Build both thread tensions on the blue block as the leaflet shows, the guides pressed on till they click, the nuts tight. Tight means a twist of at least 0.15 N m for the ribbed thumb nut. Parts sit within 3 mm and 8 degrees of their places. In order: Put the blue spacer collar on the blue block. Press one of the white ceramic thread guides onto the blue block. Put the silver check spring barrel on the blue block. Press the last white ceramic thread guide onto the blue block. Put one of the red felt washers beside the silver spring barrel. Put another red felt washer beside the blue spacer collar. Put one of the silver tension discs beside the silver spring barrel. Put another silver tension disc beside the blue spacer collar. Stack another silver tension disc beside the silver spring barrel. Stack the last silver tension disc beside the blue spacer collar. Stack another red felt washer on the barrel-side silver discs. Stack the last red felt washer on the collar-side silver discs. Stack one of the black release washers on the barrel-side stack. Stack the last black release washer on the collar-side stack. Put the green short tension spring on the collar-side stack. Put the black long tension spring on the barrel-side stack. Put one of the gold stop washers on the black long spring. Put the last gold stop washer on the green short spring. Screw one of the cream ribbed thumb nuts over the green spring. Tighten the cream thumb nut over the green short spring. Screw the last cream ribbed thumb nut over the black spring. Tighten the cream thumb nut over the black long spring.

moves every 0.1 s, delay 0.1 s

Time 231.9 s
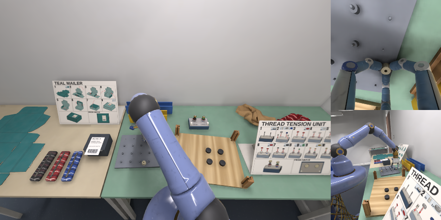C544 R470697389500600500528500596021t500481633i516509633m484509633e482581329

Rt500507496i492495494m509495494
hold
Ri492496496m508496496
Rt500505497
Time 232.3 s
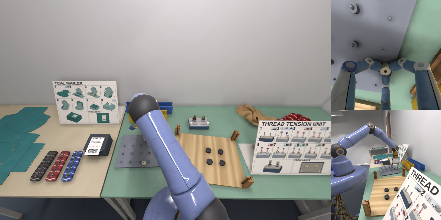C544 R470697389500600500528500596018t500482632i515508631m486508631e482581329

hold
Ri492496495
hold
R500496500
R501491500
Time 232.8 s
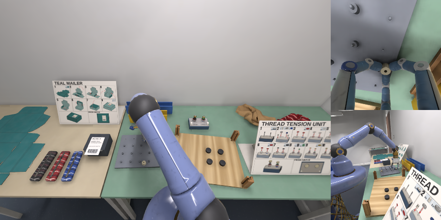C544 R470697389500600500528500596018t500482632i515508632m486508632e482581329

R502485501e499493494
R504479503500499500500
R512474509500492500500
R524470516500485500500
